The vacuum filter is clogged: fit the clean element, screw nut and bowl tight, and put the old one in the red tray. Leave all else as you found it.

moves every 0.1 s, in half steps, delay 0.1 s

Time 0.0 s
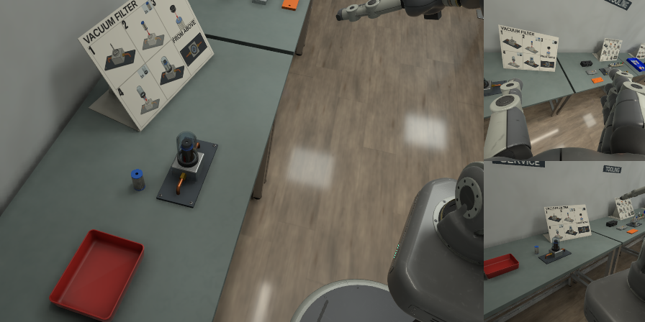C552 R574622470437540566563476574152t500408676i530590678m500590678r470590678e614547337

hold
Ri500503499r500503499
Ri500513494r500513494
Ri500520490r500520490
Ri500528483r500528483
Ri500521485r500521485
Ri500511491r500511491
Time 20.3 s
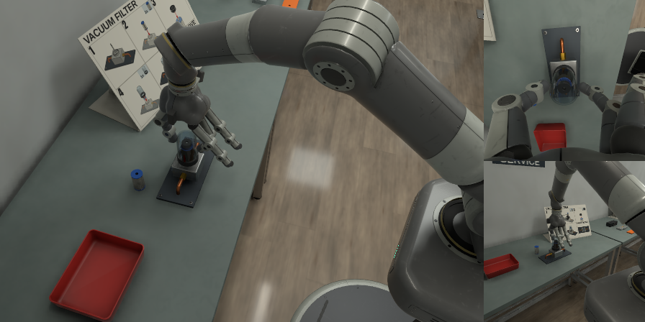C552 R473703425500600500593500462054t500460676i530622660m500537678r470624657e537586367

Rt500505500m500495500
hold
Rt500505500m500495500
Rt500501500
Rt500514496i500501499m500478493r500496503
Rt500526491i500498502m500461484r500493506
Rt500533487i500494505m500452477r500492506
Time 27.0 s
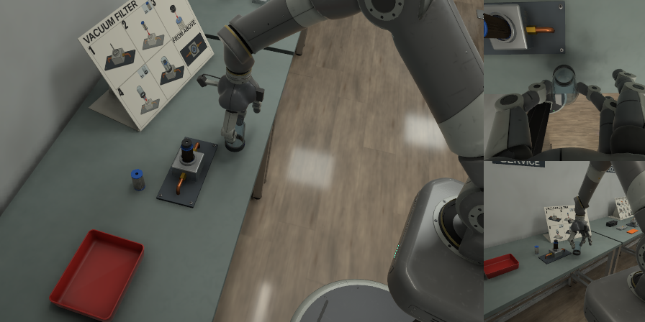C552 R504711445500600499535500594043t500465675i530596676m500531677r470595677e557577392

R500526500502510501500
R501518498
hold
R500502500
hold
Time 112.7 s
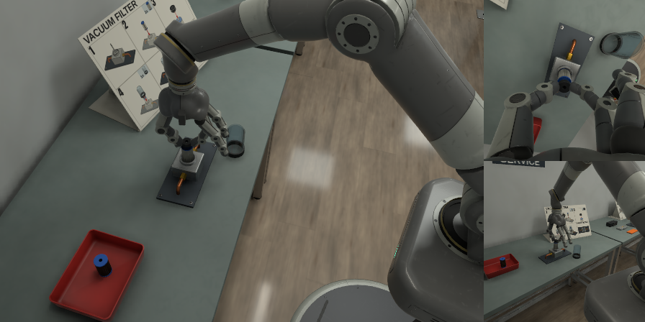C552 R473702425500600500600500491016t500479675i530595676m500518677r470595676e545582380

R500498500500572500500
R503498499500530500500
hold
hold
Rt500521491m500469485
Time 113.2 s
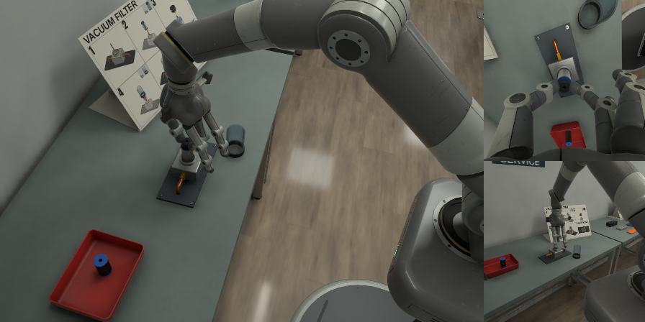C552 R473702425500600500581500441016t500479675i530595676m500518677r470595676e542583375

R502498501500498500500t500505498m500492497
R502498501500494500500t500499500m500501500
R502498501500482500500t500498500m500502500
R502500501502448501500t500497500m500503500
R500500500502414501500t500496500i500504498m500504500r500504498e517494528
R500500500500398500500t500495500i500515492m500504500r500516491
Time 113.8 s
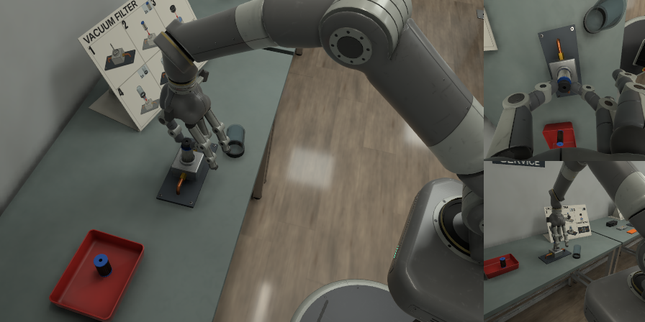C552 R473702426500600500591500458022t500476676i530595676m500521678r470595676e543582377

R502498501500394500500t500496500i500517491r500517491
R500500500500396500500t500498500i500516490m500502500r500516490
R498500499500396500500i500515489r500513490
R499500502498396499500i500512491r500509492
R499500502498396499500r500509493e519504536
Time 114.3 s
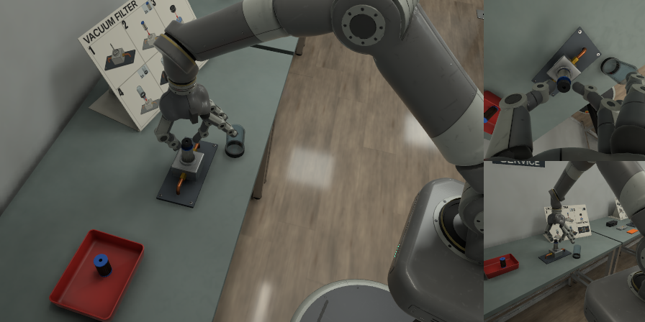C552 R473702425500600501585500553031t500471676i530616664m500526678r470615665e547582384

R500500500500396500500i500504497
R500500500500398500500
R500500500500398500500r500501499
R499500502500396500500i500501499
R500500500498396499500
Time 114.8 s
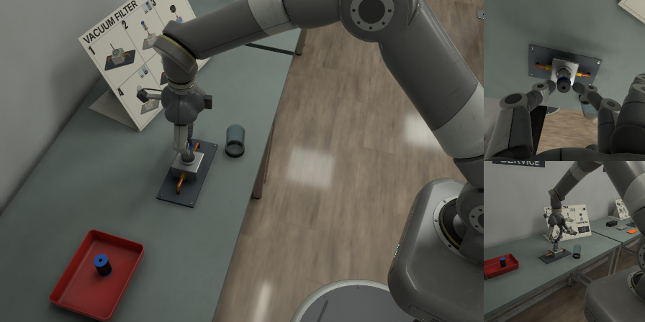C552 R473702426500600501501499600031t500471676i530623658m500526678r470624657e551583392

R498500499498396499500
R498500499500396500500e517510532
R500500500500398500500
R500500500498398499500
R499500497498396499500
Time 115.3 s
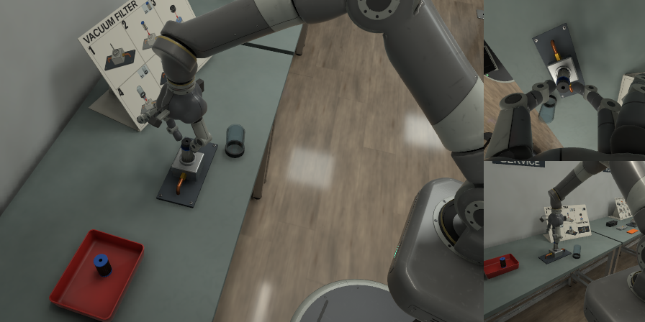C552 R472702426500600500416500555031t500471676i530623658m500526678r470625657e555585400

R501500498500396500500
R500498500500396500500
R502500501500396500500
R501502498500398500500
R501500498500400500500e512514523
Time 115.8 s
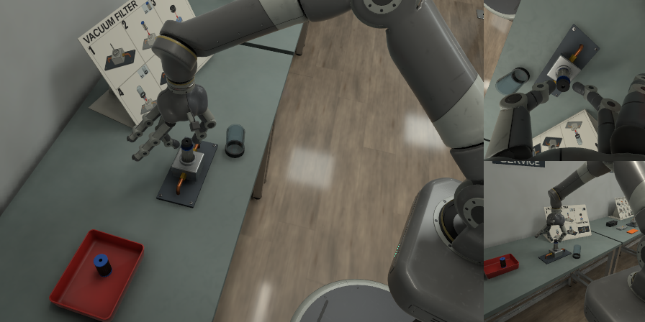C552 R472701425500600500409500459031t500471676i530623658m500526678r470625657e558588406

R501498498500400500500
R502500501500402500500
R500502500500402500500
R500500500500402500500
R502500501500402500500
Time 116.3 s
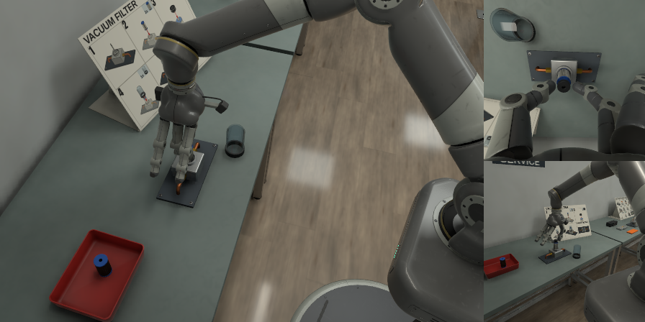C552 R473702425500600500481500402031t500471676i530623658m500526678r470625657e561591411

R502500501500402500500e508514518
R501500498500402500500
R500500500500428500500e510516519
R500500500500468500500
hold
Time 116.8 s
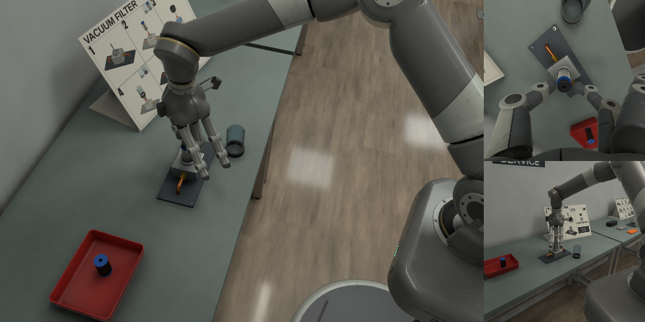C552 R473701425500600500563500423031t500471676i530623658m500526678r470625657e563594415

hold
hold
Rt500505500m500496500
hold
Rm500496500
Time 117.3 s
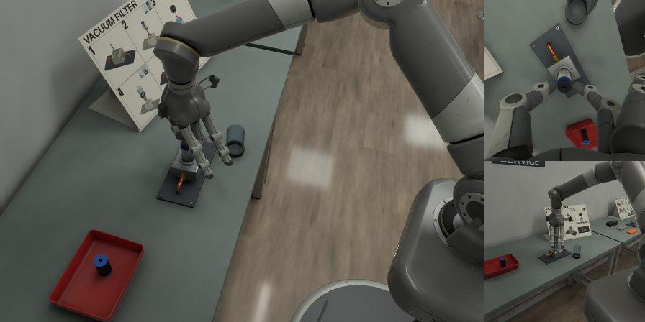C552 R473702425500600500565500424028t500473676i530623658m500524678r470625657e564595416

Rt500505500m500496500
Rt500499500m500496500
Rt500501500m500499500
R501500498t500513495i500499501m500481492r500496504
Rt500525489i500496504m500465482r500493506
Rt500532484i500492507m500456474r500493506
Ri500491507r500492506
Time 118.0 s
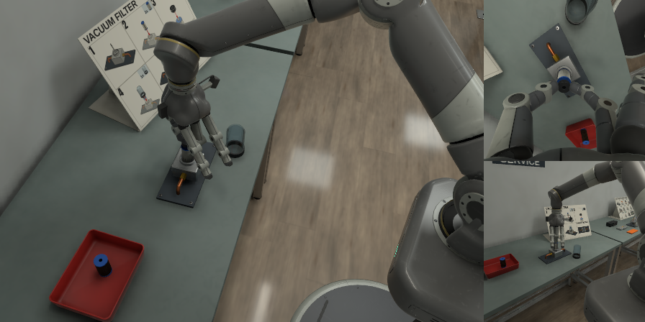C552 R473702425500600500565500424017t500478675i530621661m500519677r470620661e564595416

R498498499500526500500t500531485i500492506m500457475r500492506
R498498499500568500500i500492506r500492506
R498498499500592500500i500492505r500492505
R498498499500598500500r500492505e494490490
R498498499500598500500i500497502r500492505
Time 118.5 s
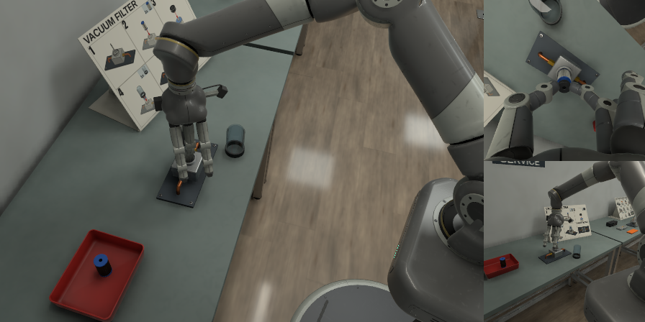C552 R473702425500600500519500402016t500479675i530607671m500518677r470608670e562593414

R498498499500598500500i500495502r500492504
R498498499500598500500
R498498499500598500500e493490484
R498498499500600500500i500494503r500495502
R498498499500602500500i500493503
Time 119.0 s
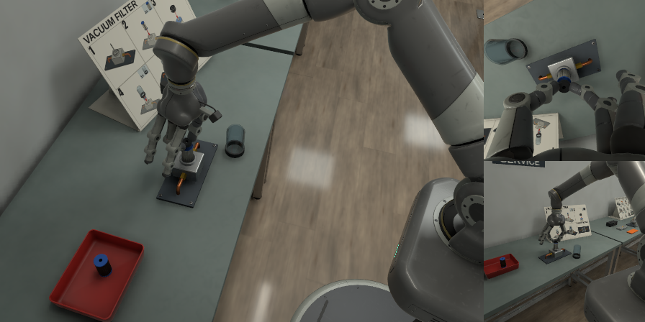C552 R473702425500600499431500428016t500479675i530601673m500518677r470599674e560590410

R497498501501602498500
R497498501501602498500e491492483
R497498501502604501500
R497498501502604501500
R497498501500604500500
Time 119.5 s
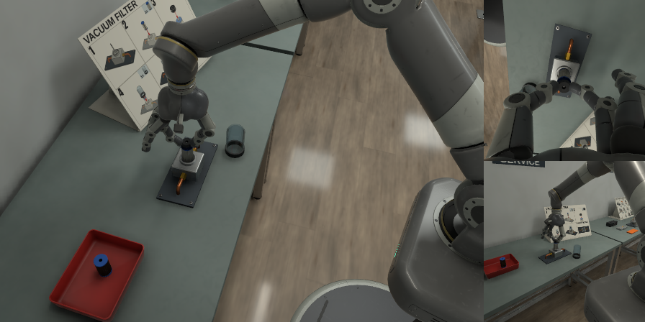C552 R473702425500600500402500518016t500479675i530594676m500518677r470595676e558587405

R499498502500604500500
R499498502500604500500
R499498502500604500500e490492481
R499498502500604500500
R499498502500602500500
